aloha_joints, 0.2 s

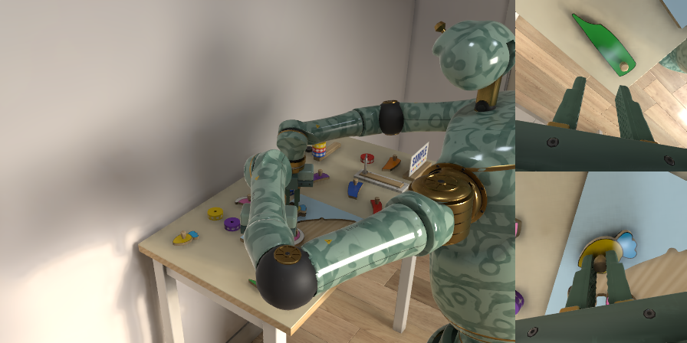R joints 91 1 -82 67 -142 111 85, 572 26 42, 1 -1 -100, -84 -55 -1, 13. L joints 101 75 -83 128 129 -114 31, 420 324 125, 0 0 -100, -86 -50 0, 35. Torso joints 196. Base. Camera -117 1014 826, 55 -68 -49, -78 -62 -3
[1.760, 1.303, -1.447, 2.228, 2.245, -1.995, 0.541, 0.32, 1.596, 0.023, -1.436, 1.164, -2.487, 1.941, 1.482, 0.12, 0.196, 0.000, 0.000, 0.000]

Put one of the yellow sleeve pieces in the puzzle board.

[1.760, 1.303, -1.447, 2.229, 2.246, -1.996, 0.542, 0.32, 1.589, 0.013, -1.437, 1.155, -2.490, 1.934, 1.485, 0.08, 0.196, 0.000, 0.000, 0.000]
